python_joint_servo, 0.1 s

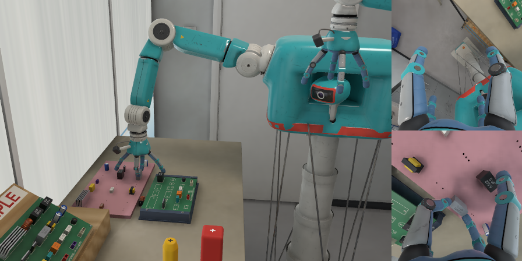R joints -9 108 -56 100 -69 26 -20, 156 -647 894, 0 0 -100, -100 -9 0, 32, tips 0 -22 123, 86 0 116, 0 24 123, -86 0 116. L joints 118 22 -69 81 -63 98 -2, 349 -56 1304, 0 0 -100, 0 -100 0, 126, tips 0 73 123, 73 0 123, 0 -73 123, -73 0 123. Torso joints 571. Base. Camera 1305 -225 1512, -92 -17 -35, -19 98 2
right.servo_j([-0.151, 1.893, -0.973, 1.751, -1.200, 0.450, -0.348])
right.gripper.move(0.032)
right.move_thumb(0.000, -0.022, 0.123)
right.move_index(0.086, 0.000, 0.116)
right.move_middle(0.000, 0.024, 0.123)
right.move_ring(-0.086, 0.000, 0.116)
left.servo_j([2.055, 0.380, -1.198, 1.409, -1.101, 1.712, -0.041])
left.gripper.move(0.126)
left.move_thumb(0.000, 0.073, 0.123)
left.move_index(0.073, 0.000, 0.123)
left.move_middle(0.000, -0.073, 0.123)
left.move_ring(-0.073, 0.000, 0.123)
torso.move(0.571)
base.move(0.000, 0.000, 0.000)

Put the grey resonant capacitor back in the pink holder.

right.servo_j([-0.151, 1.892, -0.973, 1.754, -1.206, 0.449, -0.341])
right.gripper.move(0.017)
right.move_thumb(0.000, -0.018, 0.122)
right.move_middle(0.000, 0.018, 0.122)
